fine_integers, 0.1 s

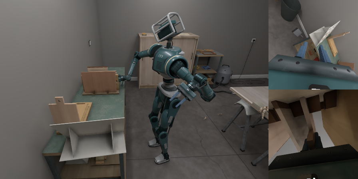R 531 -372 121, 99 -15 0, 15 99 0, 12. L 211 532 341, 79 13 -60, 50 -70 51, 40. Base. Camera 613 1190 840, -20 -85 -49, -97 23 0
53141,-37227,12076,1195,15660,-1245,1197,21108,53217,34080,23800,10900,12657,3986,0,0,0

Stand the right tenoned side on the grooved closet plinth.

53224,-37195,12071,1187,15667,-1239,0,21115,53220,34071,23800,10882,12661,3986,6,13,0
